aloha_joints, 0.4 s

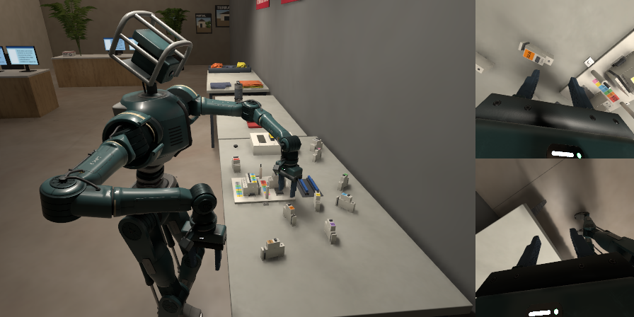R joints 109 91 -120 120 -96 81 -61, 330 -413 146, -1 -1 -100, -100 0 1, 58. L joints 84 17 -99 71 -91 79 -81, 536 74 111, -1 -1 -100, -71 71 0, 58. Torso joints 485. Base. Camera 534 -1012 752, -17 89 -42, 98 18 0
[1.475, 0.304, -1.721, 1.240, -1.587, 1.371, -1.410, 0.53, 1.903, 1.587, -2.097, 2.090, -1.674, 1.416, -1.062, 0.53, 0.485, 0.000, 0.000, 0.000]

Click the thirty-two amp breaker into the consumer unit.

[1.450, 0.126, -1.713, 1.037, -1.585, 1.368, -1.695, 0.53, 1.903, 1.587, -2.097, 2.090, -1.673, 1.416, -1.061, 0.53, 0.485, 0.000, 0.000, 0.000]
